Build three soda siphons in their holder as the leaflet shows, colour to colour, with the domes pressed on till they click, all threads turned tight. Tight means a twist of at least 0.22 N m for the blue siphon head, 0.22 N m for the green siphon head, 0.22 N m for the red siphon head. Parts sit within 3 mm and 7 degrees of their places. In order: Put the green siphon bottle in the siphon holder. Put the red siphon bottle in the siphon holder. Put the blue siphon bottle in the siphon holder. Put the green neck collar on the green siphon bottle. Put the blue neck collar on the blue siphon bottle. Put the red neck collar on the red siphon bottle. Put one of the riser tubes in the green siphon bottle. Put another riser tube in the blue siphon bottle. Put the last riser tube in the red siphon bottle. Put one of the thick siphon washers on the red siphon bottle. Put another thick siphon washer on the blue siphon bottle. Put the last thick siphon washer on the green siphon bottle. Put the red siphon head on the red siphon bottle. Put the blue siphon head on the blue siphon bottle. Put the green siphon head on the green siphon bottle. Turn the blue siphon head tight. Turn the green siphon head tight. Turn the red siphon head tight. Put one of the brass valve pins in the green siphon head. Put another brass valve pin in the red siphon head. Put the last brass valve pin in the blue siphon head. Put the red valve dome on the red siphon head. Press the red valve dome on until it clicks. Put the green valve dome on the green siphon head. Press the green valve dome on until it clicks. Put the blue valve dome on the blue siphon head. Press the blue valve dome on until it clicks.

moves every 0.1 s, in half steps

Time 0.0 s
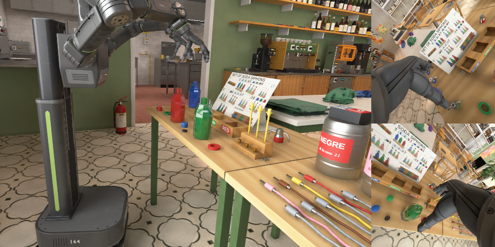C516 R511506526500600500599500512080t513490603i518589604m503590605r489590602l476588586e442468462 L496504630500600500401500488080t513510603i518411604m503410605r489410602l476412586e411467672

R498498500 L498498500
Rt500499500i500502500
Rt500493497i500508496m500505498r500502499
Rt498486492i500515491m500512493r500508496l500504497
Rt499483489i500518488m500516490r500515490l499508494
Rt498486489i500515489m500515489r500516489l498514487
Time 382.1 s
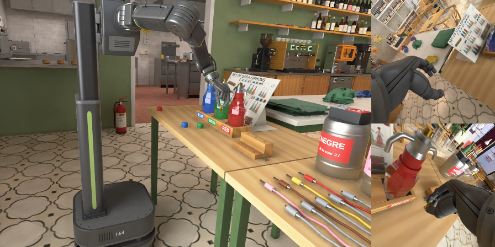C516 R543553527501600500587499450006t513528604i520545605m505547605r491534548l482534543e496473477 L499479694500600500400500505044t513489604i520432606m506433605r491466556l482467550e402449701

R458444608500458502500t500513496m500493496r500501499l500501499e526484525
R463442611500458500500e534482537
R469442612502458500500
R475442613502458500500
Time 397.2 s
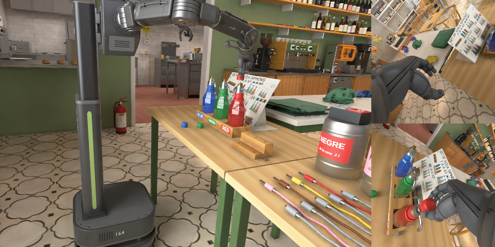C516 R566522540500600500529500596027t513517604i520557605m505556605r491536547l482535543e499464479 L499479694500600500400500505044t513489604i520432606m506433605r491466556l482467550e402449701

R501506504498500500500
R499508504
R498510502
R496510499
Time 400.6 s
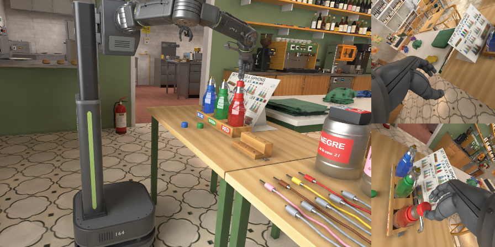C516 R566523541500600500529500596028t513518605i520559606m505559606r491534555l482533550e499464480 L499479694500600500400500505044t513489604i520432606m506433605r491466556l482467550e402449701

Rt500505500i500494500m500494500
Rt500505500i500494500m500494500
Rt500505500i500494500m500494500
Rt500505500i500493500m500494500
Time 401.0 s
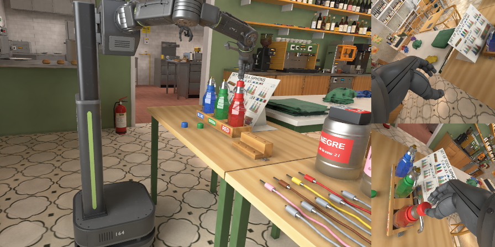C516 R566523541500600500529500596017t513523605i520552606m505553606r491534555l482533550e499464480 L499479694500600500400500505044t513489604i520432606m506433605r491466556l482467550e402449701

Rt499505500i500493500m500494500
Rt499505500i500493500m500494500
Rt500506499i500495499m500494499
Rt500506499
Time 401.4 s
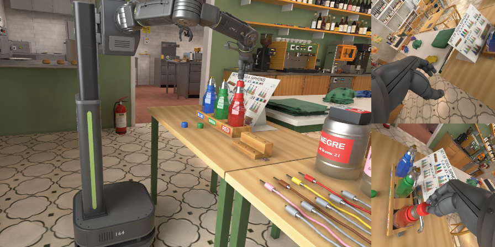C516 R566523541500600500529500596001t512530605i520543606m505544606r491534555l482533550e499464480 L499479694500600499400500505044t513489604i520432606m506433605r491466556l482467550e402449701

R498502500t500505500
R498504500t500504500m500499500
R498508500t500504500
R496510499t501507498i499496499m500496499
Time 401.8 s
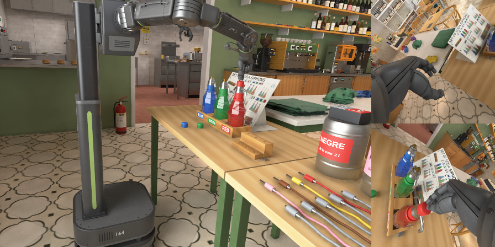C516 R566524541500600500529500596000t513534605i520543605m505543605r491534555l482533550e500464480 L499479694500600500400500505044t513489604i520432606m506433605r491466556l482467550e402449701

R496512499t502516493i497491497m499491496r500500498l500500498
R496512499t502519492i497490496m499490495
R498516498t503524487i496487494m499488493r500500498
R500520498t504524486i496486493m500489492r500500498l501500498
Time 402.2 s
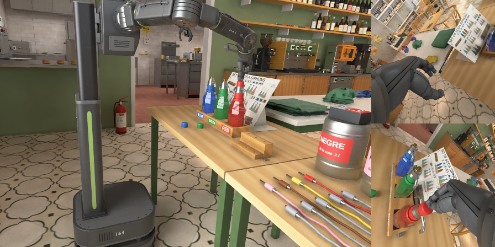C516 R565525541500600500529500596000t513539603i520541605m504538604r491534553l482533548e500465480 L498479694501600499400501505044t513489604i520432606m506433605r491466556l482467550e402449701

R500524498t503522487m500491493r500500498
R500528498t503522487m499490493r500500498l501501498
R501530496r500500498l500500498
R501536494r500500498l500500498
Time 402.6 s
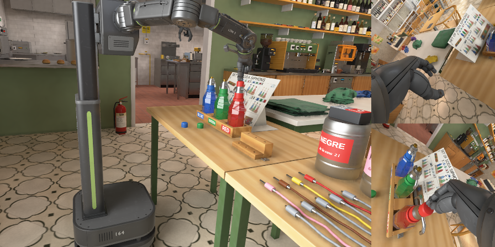C516 R565525542501600500529499596000t513540602i519540605m505538603r492534551l482534545e500465481 L498479695501600499400501505044t513489604i520432606m506433605r491466556l482467550e402449701

R501540494r500500498l500500498
R505504497500500500500r500501498
R503504496500500502500r500501498l500501499
R505504497
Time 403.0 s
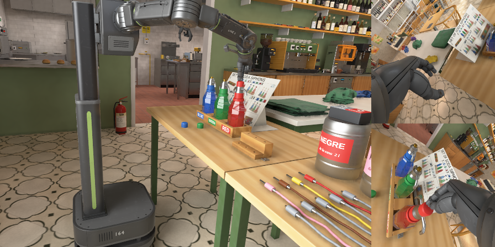C516 R566525541500600501529499596000t513540602i519541605m505538603r492535548l482534544e500465481 L498479695501600499400501505044t513489604i520432606m506433605r491466556l482467550e402449701

Rr500501499
Rl500501499
hold
Rr500501499
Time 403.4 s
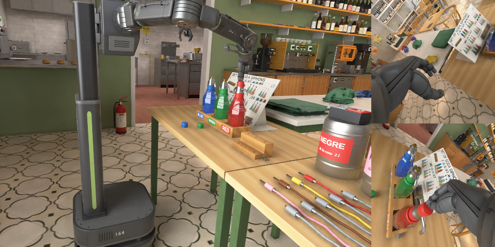C516 R566525541500600501529499596000t513540602i519541605m505538603r492536547l482535542e500465480 L499479694501600499400501505044t513489604i520432606m506433605r491466556l482467550e402449701

R499504496m499491494 L500500498
R497490495498500500500t502513493i498494497m500498498r500500501l500500501
R496472497t500489502i501513502m501518503r500499504l501498504
R483458503500504500500t499467503i503530501m501532503r500498507l501497505
R465458512500510500500t499463503i500530500m502533502r500499504l501498505
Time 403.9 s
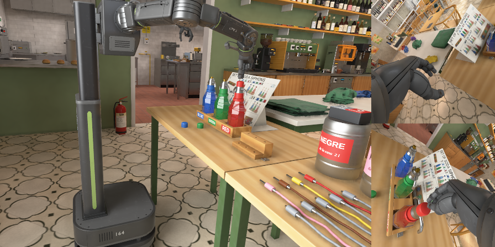C516 R565522541500600500529500596010t513531604i521554607m506554606r492535551l482533546e499464479 L499479694500600499400500505044t513489604i520432606m506433605r491466556l482467550e402449701

R437490521498520500500i499521498m499522499
R415528531498530500500t500488499r500500502l500500502
R400556537500536500500
R393568539502538500500m500501500l500500501
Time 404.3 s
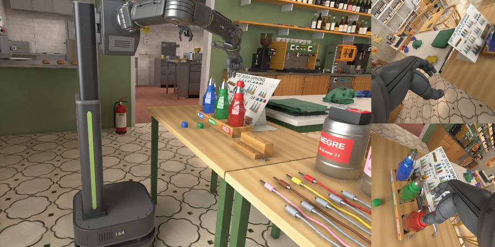C516 R552524546500600498544501590058t513504605i520574605m505575605r492534554l482533549e492465473 L499479694500600499400500505044t513489604i520432606m506433605r491466556l482467550e402449701

R395574540502536500500r500500501l500500501
R399580539502534500500
R412586535502530500500e512516510
R426590529502526500500
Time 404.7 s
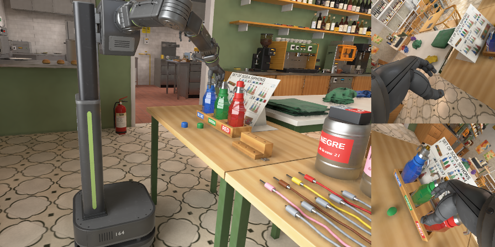C516 R535539552500600499562501578059t513504605i520575605m505576605r492534555l482533550e490468471 L499479694500600499400500505044t513489604i520432606m506433605r491466556l482467550e402449701

R441592522502520500500
R454594516500516500500
R468594510500512500500
R476594508500508500500
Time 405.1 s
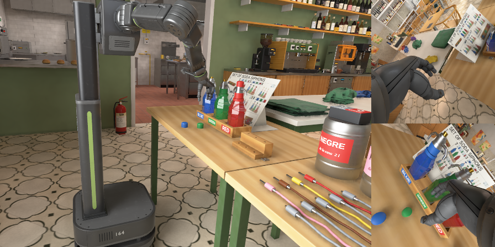C516 R526556556500600499570501571059t513504605i520575605m505576605r492534555l482533550e495474476 L499479694500600500400500505044t513489604i520432606m506433605r491466556l482467550e402449701

R483596503
R489596502e520550534
R494584499500502498500e517544532
R498566500
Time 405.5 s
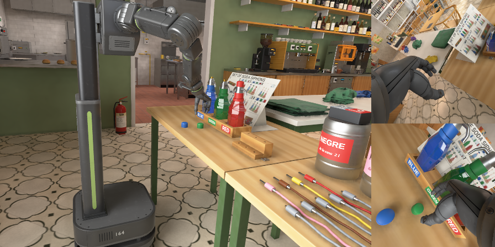C516 R524573557499600499572501569059t513504605i520575605m505576605r492534555l482533550e499483481 L499479694500600500400500505044t513489604i520432606m506433605r491466556l482467550e402449701

R498540500
hold
hold
R498500498500500500500
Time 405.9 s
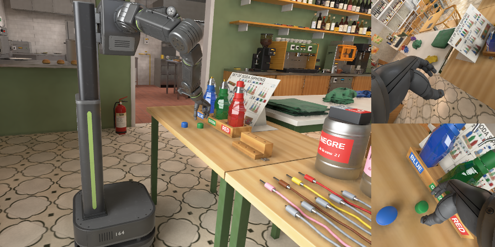C516 R524578557500600499572501569059t513504605i520575605m505576605r492534555l482533550e499486483 L499479694500600499400501505044t513489604i520432606m506433605r491466556l482467550e402449701

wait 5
R500498498
hold
hold
hold
R500510502t500504500i500494500m500495500
R501520504502500500500
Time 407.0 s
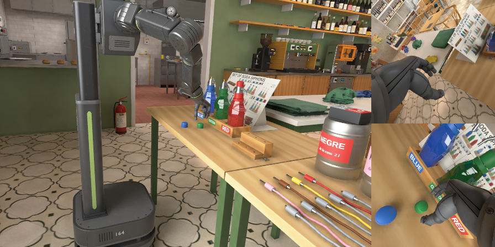C516 R524578557500600499572501569057t513504605i520573605m505575605r492534555l482533550e499486483 L499479694500600499400500505044t513489604i520432606m506433605r491466556l482467550e402449701

R501532506t500504500i500494500m500495500
R501538504t500504500i500494500m500495500
R500538502t500504500i500495500m500495500
R498530500t500504500i500495500m500495500
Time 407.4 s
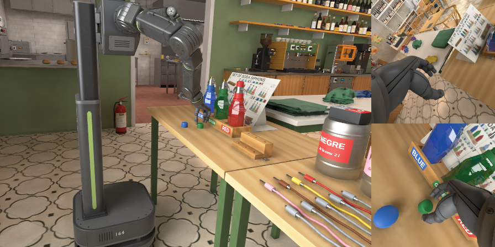C516 R524585557499600500572501569044t513510605i520565605m505568605r492534555l482533550e500490486 L499479694500600499400500505044t513489604i520432606m506433605r491466556l482467550e402449701

R498518500t500504500i500495500m500495500
Rt500504500i500496500m500495500
Rt500504500i500496500m500495500
Rt500504500i500496500m500495500
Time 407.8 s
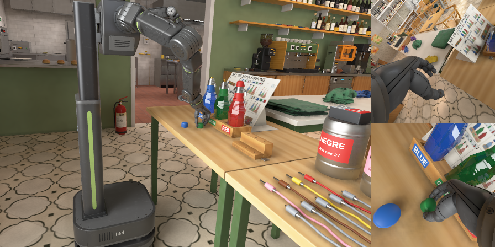C516 R524587558500600500572500569034t513514605i520560605m505562605r492534555l482533550e500492487 L499479694500600499400500505044t513489604i520432606m506433605r491466556l482467550e402449701

Rt500505500i500496500m500495500
Rt500505500i500496500m500495500
Rt500500499i500501500m500495500
Rt500506499i500498499m500498499
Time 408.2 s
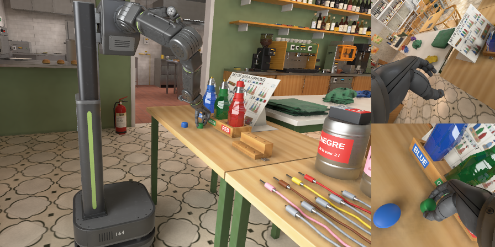C516 R524587558500600500572500569029t513516605i520558605m505558606r492534555l482533550e500492487 L499479694500600499400500505044t513489604i520432606m506433605r491466556l482467550e402449701

Rt501513498i499495499m500497498r500500498l500500498
R498496500t501516497i499494499m500496498l501500498
R498482500t501514497m500495498r500500498
R498462500t500514497i499492498m500493498r500500498l501500498
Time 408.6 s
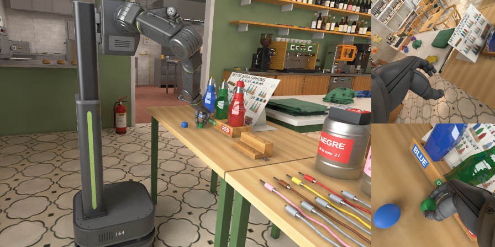C516 R524587558500600500572500569028t513518604i520558605m505558605r492534553l482533548e500491487 L499479694500600499400500505044t513489604i520432606m506433605r491466556l482467550e402449701

R498434500r500500498e501458482
R498410498m500492498r500500498l500500498e498444475
R498392498t501515497i499491498r500500498l500500498e492434466
R498384498r499500498e484436463
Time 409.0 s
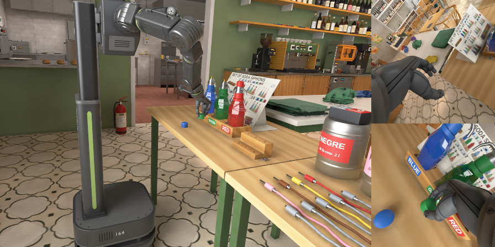C516 R525572557500600500572500569027t513518604i520558605m506557605r492534551l483533546e499482482 L499479694500600499400500505044t513489604i520432606m506433605r491466556l482467550e402449701

R498378500m499492497r499500498l500500498e480438464
R500378500r500500498l500501498
R504378503
R511380506
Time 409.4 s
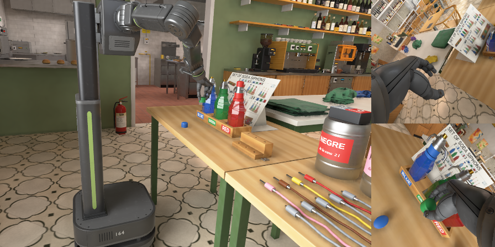C516 R525553557500600500572500569027t512517605i520557605m505557605r492534549l482533544e495472475 L499479694500600499400500505044t513489604i520432606m506433605r491466556l482467550e402449701

R526384513r500501499l500501499
R541392520
R560404529
R575416536
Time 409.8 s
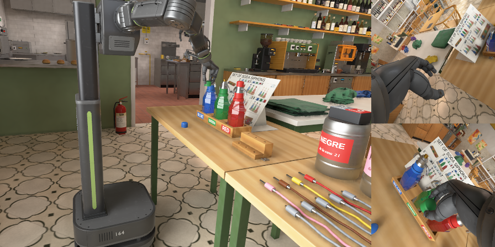C516 R532531561500600500572500569027t512517605i520557605m505557605r492535547l482534543e495466475 L499479694500600500400501505044t513489604i520432606m506433605r491466556l482467550e402449701

R586426540t502516496r499501499l500501500e542462546
R588436543t501511498i499494499m500495499e546462557
R578456539502502498500t501513497m500495498
R563478532t501514497i499492498m500494498
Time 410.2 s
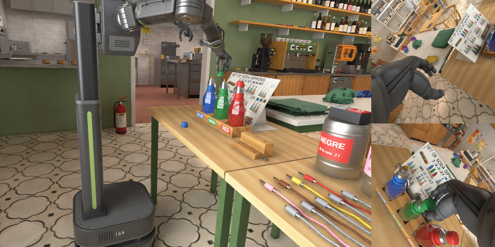C516 R547520568499600500572501569027t513517605i520558606m505557605r491536547l482535543e502460484 L499479694500600500400500505044t513489604i520432606m506433605r491466556l482467550e402449701

R539504519t501516496m500493497
R519520508
Rt501513497i499493498m500494498
R500510498500500500500t500511498i499494499m500495499
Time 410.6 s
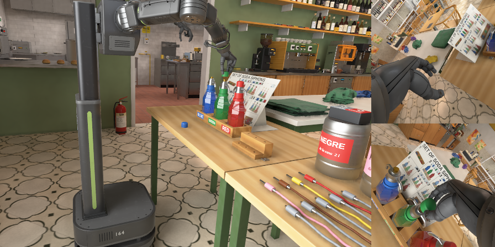C516 R553521571500600501573500569027t513517605i520558605m505557605r491536547l482535543e505460487 L499479694500600499400500505044t513489604i520432606m506433605r491466556l482467550e402449701

hold
hold
Rm500495498
hold
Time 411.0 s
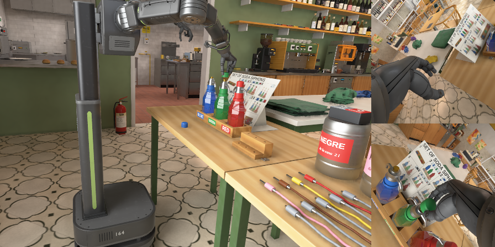C516 R553522571499600500573500569028t513517605i520558606m505557606r491536547l482535543e505461488 L499479694500600499400500505044t513489604i520432606m506433605r491466556l482467550e402449701

hold
R496500499
R496506499502500500500
R498510500502500502500
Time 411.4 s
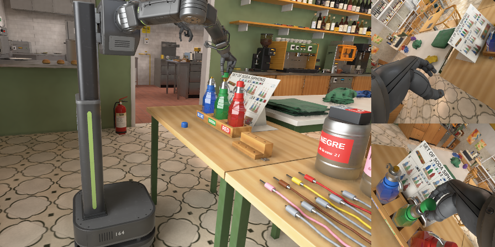C516 R553522571499600501573500569028t513517605i520558606m505557605r491536547l482535543e505461488 L499479694500600499400500505044t513489604i520432606m506433605r491466556l482467550e402449701

R498512500
R498512500
R498512500
R498512500
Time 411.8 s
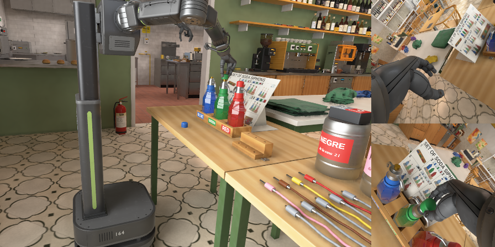C516 R553525571498600501573501569028t513517605i520558606m505557605r491536547l482535543e505462488 L499479694500600499400500505044t513489604i520432606m506433605r491466556l482467550e402449701

R498512500
R498512498
R498512498
R498510500
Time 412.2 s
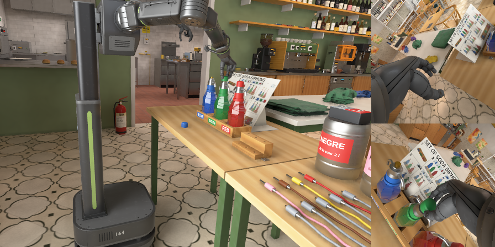C516 R553527571498600501573501569028t513517605i520558606m505557605r491536547l482535543e506463488 L499479694500600499400500505044t513489604i520432606m506433605r491466556l482467550e402449701

R498510500
R498508500
hold
hold
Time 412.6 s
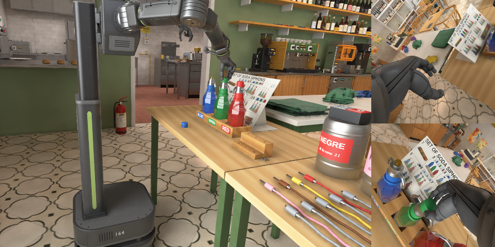C516 R553529571498600501573501569028t513517605i520558606m505557605r491536547l482535543e506463489 L499479694500600499400500505044t513489604i520432606m506433605r491466556l482467550e402449701

hold
Rt500508499i500495499m500496499
Rt500503500i500498500m500499500
Rt500499500i500501500m500501500
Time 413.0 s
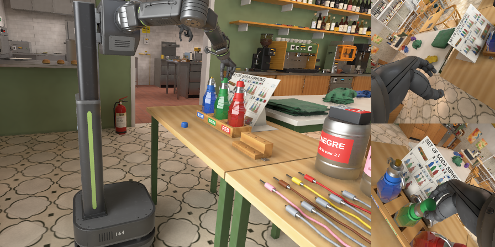C516 R553529571498600501573500569029t512516605i520558606m505558606r491536547l482535543e506463489 L499479694500600499400500505044t513489604i520432606m506433605r491466556l482467550e402449701

R498496500t500499500i500502500m500501500
R496488499500500498500t500499500i500502500m500502500
R496476499498500498500t500498500i500503500m500503500
R496470499498500498500t500495500i500507500m500507500r500499501l500500501
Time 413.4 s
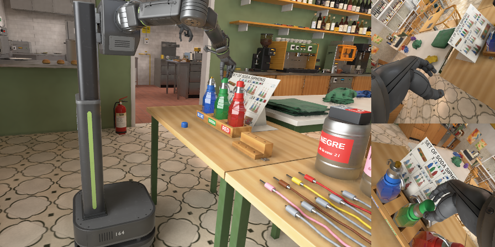C516 R552526571499600501573500569034t512514605i520561606m505561606r491536547l482535543e506463488 L499479694500600499400500505044t513489604i520432606m506433605r491466556l482467550e402449701

R496470501498500498500t500497500r501498503l500500502
R498478500t500499500r500499505l500499503
Ri500501500l501498505
Rt500501500r500500502l501499503
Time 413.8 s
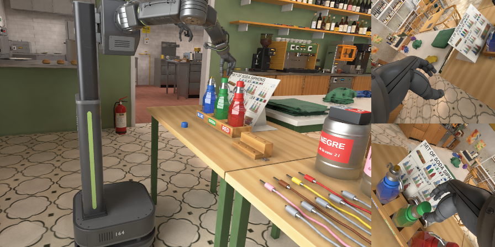C516 R552523571500600500573500569041t512512605i520566606m505566606r491534552l482534547e505462488 L499479694500600499400500505044t513489604i520432606m506433605r491466556l482467550e402449701

Rr500500502l500500502
Rl500500501
Rt500504500i500496500m500497500r500500503l500499502
Rt500506500i500494500m500494500
Ri500494500
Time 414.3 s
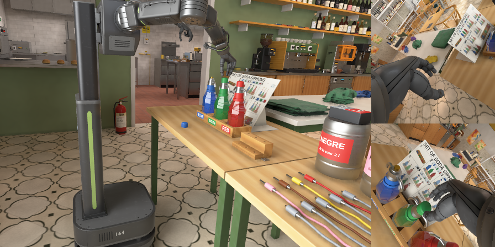C516 R552523571500600500573500569033t512516605i520562606m505562606r492534555l482533550e505462488 L499479694500600499400500505044t513489604i520432606m506433605r491466556l482467550e402449701

Rt500505500i500493500m500494500
Rt500505500i500493500m500494500
Rt500505500i500493500m500494500
Rt500506499i500493499m500494499
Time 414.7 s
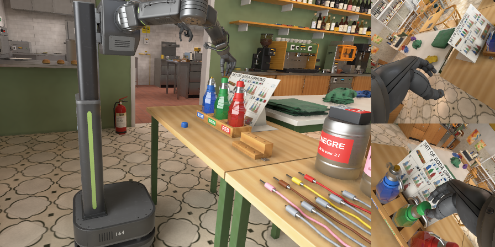C516 R552523571500600500573500569019t512522605i520554606m505555606r492534555l482533550e505462488 L499479694500600499400500505044t513489604i520432606m506433605r491466556l482467550e402449701

Rt500505499i500493499m500494499
Rt500505500i500493500m500495500
Ri500495500m500496500
Rt500504500i500494500m500496500
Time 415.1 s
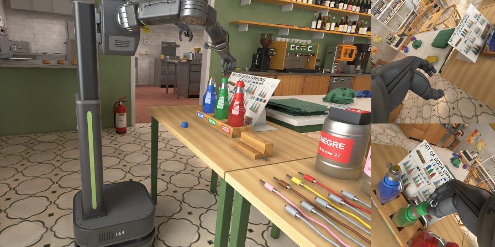C516 R552523571500600500573500569007t513527605i520546606m505549605r492534555l482533550e505462488 L499479694500600499400500505044t513489604i520432606m506433605r491466556l482467550e402449701

Rt500505500i500495500m500495500
Rt500505500m500495500
Rt500505500m500495500
Rt500505500
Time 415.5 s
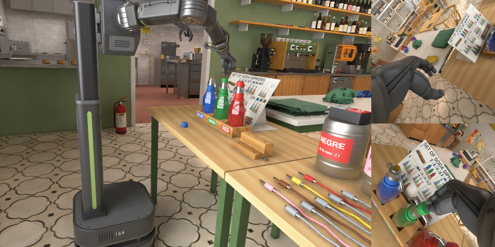C516 R552523571500600500573500569000t513533605i520541605m505543605r492534555l482533550e505462488 L499479694500600499400500505044t513489604i520432606m506433605r491466556l482467550e402449701

R498502500t500503499i499499499m500499499
R498506500t501513495i498495498m500495497r500500499l501500499e504494509
R498508500t502514494i498494497m500494496r500500498l501500498e503498505
R498510500t501505499i500499500m500498500r500500498e503500505
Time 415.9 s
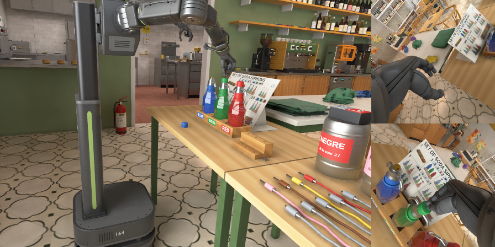C516 R552524571500600500573500569000t512535604i519539605m505541604r492534554l482533548e506461488 L499479694500600499400500505044t513489604i520432606m506433605r491466556l482467550e402449701

R498512500t501503499r500500498l501500498
R498512498t501504499r500500498l500500498
R498516498t502509497i499497499m500496498r500500498
R498520498t503519492i497492496m499491495r500501498l500501499
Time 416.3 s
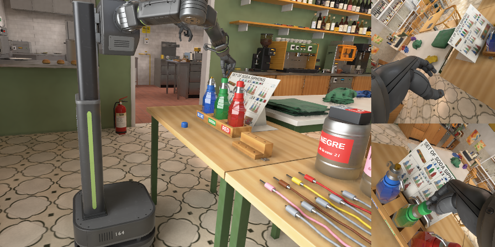C516 R552525571501600500573499569000t512535604i519540605m505541605r492534551l482533546e506461489 L498479694501600499400501505044t513489604i520432606m506433605r491466556l482467550e402449701

R498526498t505528485i496487493m498487492r500501498l500501499
R500528498r500500498l500501498
R502532498m499489493r500500498
R502536498t504525486r500501498l500501498
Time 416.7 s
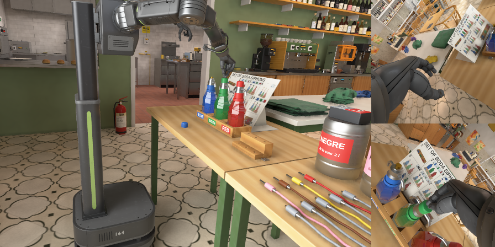C516 R552525571501600501573499569000t512538603i519539604m505539604r492535549l482534544e506462489 L498479694501600500400501505044t513489604i520432606m506433605r491466556l482467550e402449701

R504502501500500500500
Rr500501499
R504502501i497489494r500501499
hold
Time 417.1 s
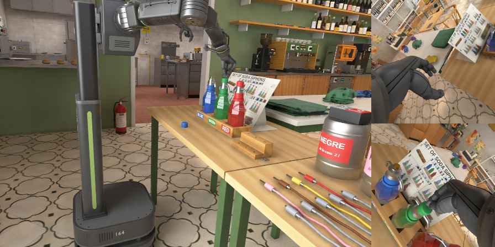C516 R553525572501600501573499569000t512539603i519539604m505539604r492536548l482535543e506462489 L499479695500600499400500505044t513489604i520432606m506433605r491466556l482467550e402449701

Rl500500499
hold
hold
R498492500498500502500t503517491i498493497m499494496l500500501
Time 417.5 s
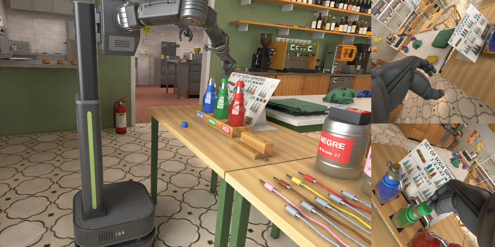C516 R553525572501600501573499569000t512539603i519539604m505540604r492536547l482535543e506462488 L499479694500600499400501505044t513489604i520432606m506433605r491466556l482467550e402449701

R496474499t501495500i502512503m500513502r499500502l500500502
R489460502t500470502i504530503m500527503r500497505l501498506
R477458506t500463501i503531501m500530502r500498504l501499504
R455486512t499470501i500520499m501525500
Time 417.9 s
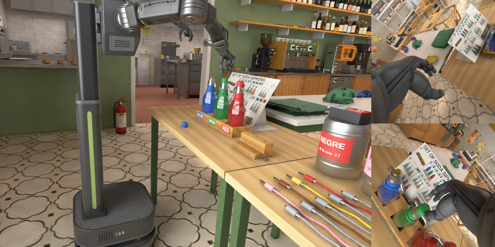C516 R550519572500600500573500569043t512512605i522568607m504567607r492534552l482533547e505460488 L499479694500600499400500505044t513489604i520432606m506433605r491466556l482467550e402449701

R434528518t500485499i499511498m501513499r500500502l500500501
R418564524t500495500l500500501
R412582527l500500501e513530517
R409588520t501500500i499501499m501500499r500500502l500500501e513536517
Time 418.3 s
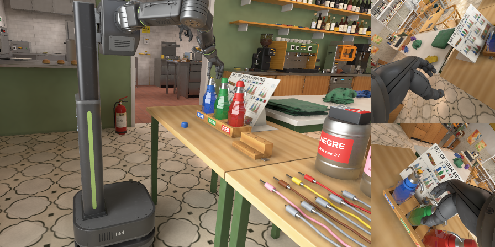C516 R536530576500600499573500569060t512503604i521575606m505576606r492534553l482533548e506464489 L499479694500600499400500505044t513489604i520432606m506433605r491466556l482467550e402449701

R409590510l500500501e510542514 Le504502501
R412590494r500500502
R416592479
R422592461
